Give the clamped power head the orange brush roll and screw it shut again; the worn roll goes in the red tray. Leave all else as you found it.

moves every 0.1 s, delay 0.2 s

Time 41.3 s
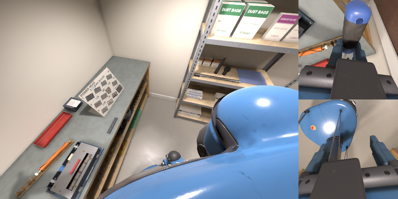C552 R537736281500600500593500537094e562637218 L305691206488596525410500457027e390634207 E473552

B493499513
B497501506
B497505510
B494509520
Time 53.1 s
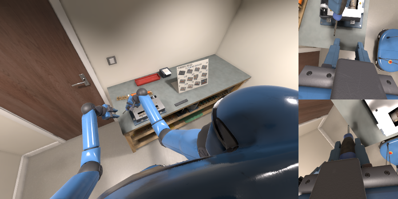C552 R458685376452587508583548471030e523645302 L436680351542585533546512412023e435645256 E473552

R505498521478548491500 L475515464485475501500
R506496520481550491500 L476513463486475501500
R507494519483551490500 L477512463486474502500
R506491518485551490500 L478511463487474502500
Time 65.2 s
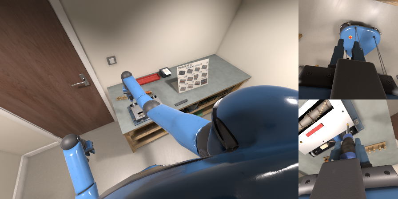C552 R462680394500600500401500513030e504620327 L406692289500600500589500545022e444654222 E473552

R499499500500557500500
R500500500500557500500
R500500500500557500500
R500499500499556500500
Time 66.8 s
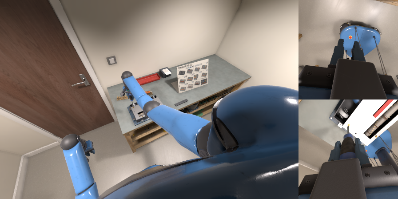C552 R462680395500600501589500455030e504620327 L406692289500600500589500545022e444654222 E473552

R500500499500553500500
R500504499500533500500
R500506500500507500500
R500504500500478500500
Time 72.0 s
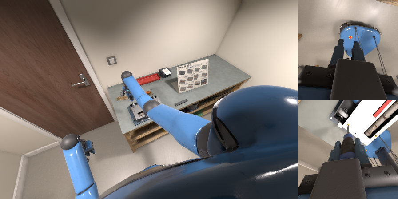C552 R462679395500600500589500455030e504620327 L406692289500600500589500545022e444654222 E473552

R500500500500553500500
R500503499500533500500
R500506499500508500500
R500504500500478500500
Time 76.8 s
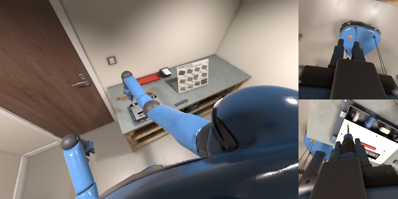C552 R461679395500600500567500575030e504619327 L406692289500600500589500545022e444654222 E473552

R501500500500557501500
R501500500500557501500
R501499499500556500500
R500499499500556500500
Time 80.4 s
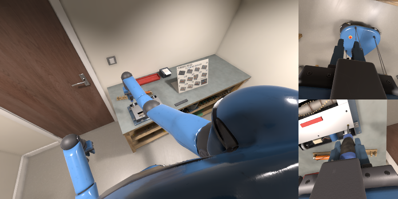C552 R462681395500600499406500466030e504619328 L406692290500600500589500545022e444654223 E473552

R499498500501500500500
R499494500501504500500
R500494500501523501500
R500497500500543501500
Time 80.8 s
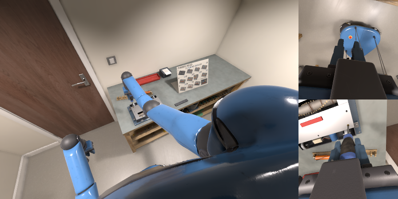C552 R462680394501600500405500468030e504619327 L406692289500600500589500545022e444654222 E473552

R500499500499551500500
R500498500500552500500
R500499500500552500500
R499500500500552500500
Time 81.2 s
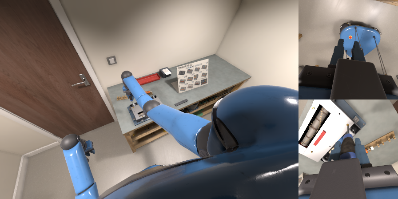C552 R461679395500600500408500539030e504620327 L406692289500600500589500545022e444654222 E473552

R499499500500553500500
R500500500500553500500
R500500500500552500500
R500499500500552500500
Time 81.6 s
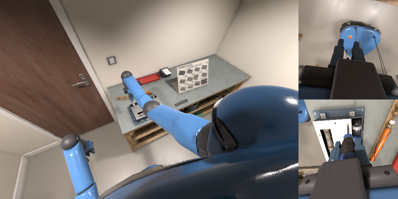C552 R461679395500600500464500593030e504620327 L406692289500600500589500545022e444654222 E473552

R500499500500552501500
R500499500500552501500
R501499500499553500500
R501499500499553500500
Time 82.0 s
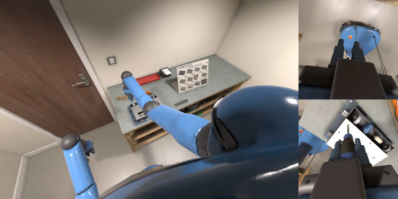C552 R461679395499600500541500591030e504620327 L406692289500600500589500545022e444654222 E473552

R500499500500552500500
R500500500500549500500
R500504500500530500500
R501507500500507500500
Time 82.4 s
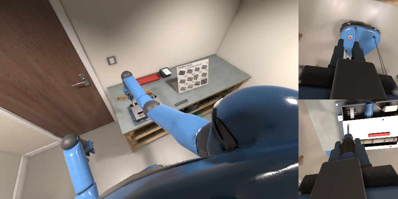C552 R461679395500600500593500535030e504619327 L406692289500600500589500545022e444654222 E473552

R500505500500479500500
R499502500500457501500
R499502499501448501500
R499502499501446500500
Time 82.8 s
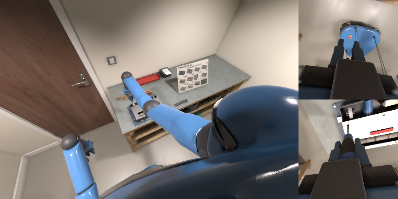C552 R461681395500600500582500557030e504619328 L406692290500600500589500545022e444654223 E473552

R499502500500446500500
R500502500500446500500
R500502500500446500500
R500502500500446500500
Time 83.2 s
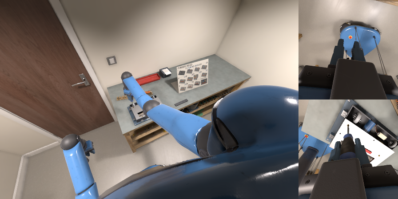C552 R461681395500600500515500599030e504619328 L406692290500600500589500545022e444654223 E473552

R500502500500446501500
R501502499501446501500
R500502499501446500500
R500502500500446500500
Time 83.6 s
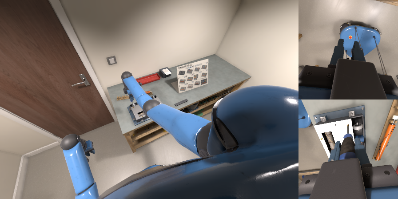C552 R461681395500600499438500579030e504619328 L406692290500600500589500545022e444654222 E473552

R500502500500446500500
R501502500501450500500
R501502500501469501500
R500502501500489501500
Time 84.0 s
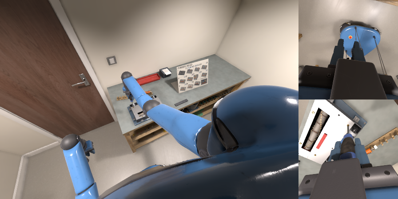C552 R462681395501600499401501511030e504619328 L406692290500600500589500545022e444654222 E473552

hold
hold
R500491500501501500500
R502483501501505500500
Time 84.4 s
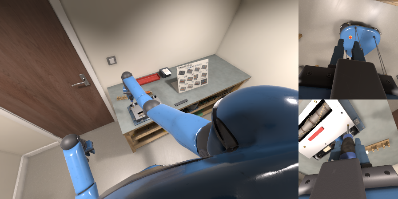C552 R461681395500600499400500501030e504619328 L406692290500600500589500545022e444654223 E473552

R507486503500523500500
R512493505500541500500
R515497506500549500500
R517499507500551500500
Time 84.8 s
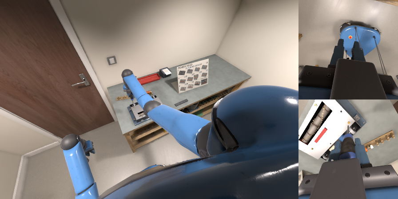C552 R464676396500600500406500535030e506620327 L406692289500600500589500545022e444654222 E473552

R516500507500552500500
R515500506500552500500
R516500506500552500500
R516500506500552500500
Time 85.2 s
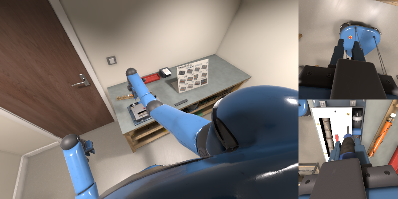C552 R471676399500600500459500591030e509621328 L406692289500600500589500545022e444654222 E473552

R516499505500553500500
R516499505500552500500
R516499505499552500500
R516499505499553500500
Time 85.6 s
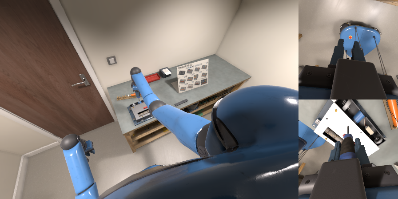C552 R478676401500600500536500593030e513622329 L406692289500600500589500545022e444654222 E473552

R516499505500552499500
R516500505500552499500
R516500504500552500500
R516499503501552500500
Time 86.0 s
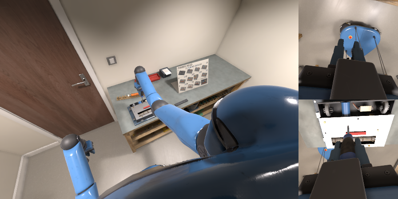C552 R486676404501600499592500539030e516622330 L406692289500600500589500545022e444654222 E473552

R517499503501553500500
R516500503500552500500
R516500504500552500500
R516499504500552500500
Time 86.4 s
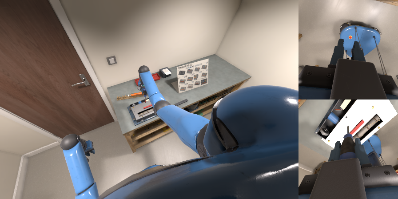C552 R493676405500600500592500461030e519624331 L406692289500600500589500545022e444654222 E473552

R516499503500552500500
R517499502500552500500
R516499502500552500500
R516499502501553500500
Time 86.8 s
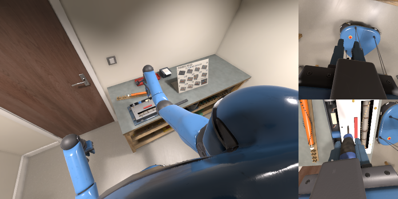C552 R500676407500600499536499407030e523625331 L406692289500600500589500545022e444654222 E473552

R516500502501553499500
R517500502500552500500
R517499502500552500500
R516500501500551500500
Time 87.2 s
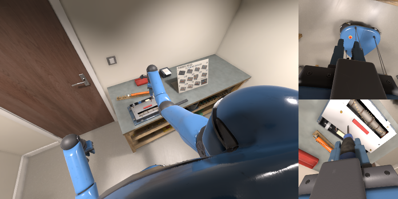C552 R507676408500600500458500409030e526626331 L406692289500600500589500545022e444654222 E473552

R514503501500545500500
R511505500500537500500
R506503500500521499500
R502501500500507499500
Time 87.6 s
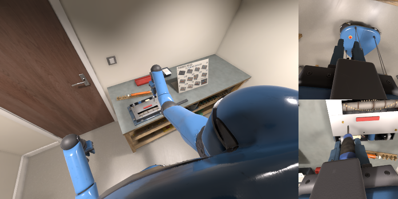C552 R513677408500600499410500456030e529626331 L406692289500600500589500545022e444654222 E473552

hold
hold
R507503501
R513507501500500501500
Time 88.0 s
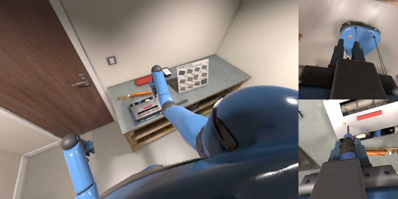C552 R514678408501600499407501462030e529626331 L406692289500600500589500545022e444654222 E473552

R511508500
R504507500
R500505500
R499503500500496500500
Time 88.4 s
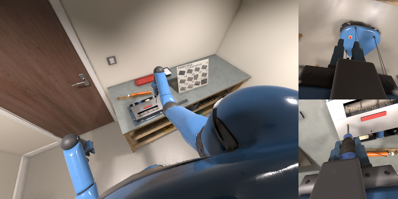C552 R517681409500600499407500462030e531627331 L405692289500600500589500545022e444654222 E473552

R499502500501477500500
R500501500501457500500
R500501501500447500500
R500501501500445500500
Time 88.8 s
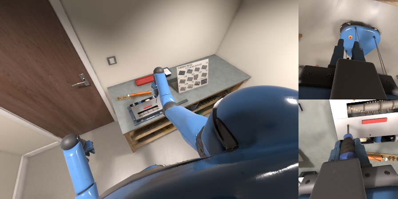C552 R518681409501600500425501434030e531627331 L406692290500600500589500545022e444654223 E473552

R500501501500445500500
R500501501500445500500
R500502501500445500500
R500502501500445500500
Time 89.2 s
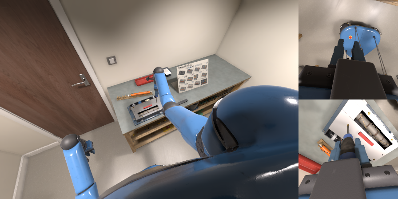C552 R518681409501600500499500400030e531627331 L406692290500600500589500545022e444654222 E473552

R500501501500446500500
R500501500500446500500
R500501500501445500500
R499501500500445500500
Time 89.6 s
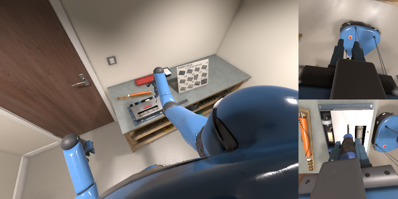C552 R518681410501600500574500432030e531627331 L406692289500600500589500545022e444654222 E473552

R499501501500445500500
R499501501500446500500
R499501500500446500500
R499501500500445500500
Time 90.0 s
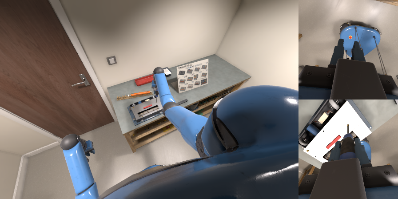C552 R517681410500600501600500509030e531627331 L406692290500600500589500545022e444654223 E473552

R500501500500445501500
R500501500500446501500
R499501500500446500500
R499501499501445500500
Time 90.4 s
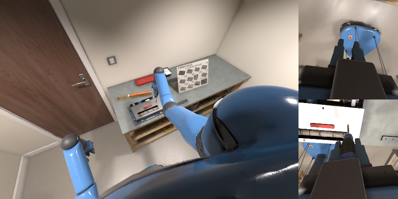C552 R517681410499600500560500580030e531627331 L406692290500600500589500545022e444654222 E473552

R500501499501445500500
R500501500500445500500
R500501500500446500500
R500501500500446500500
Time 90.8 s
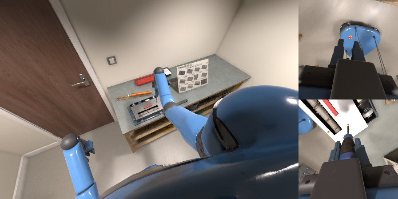C552 R517681409500600500481500598030e531627331 L406692290500600500589500545022e444654222 E473552

R500501500500445500500
R500501500500445500500
R500501500500445500500
R500501500500449500500
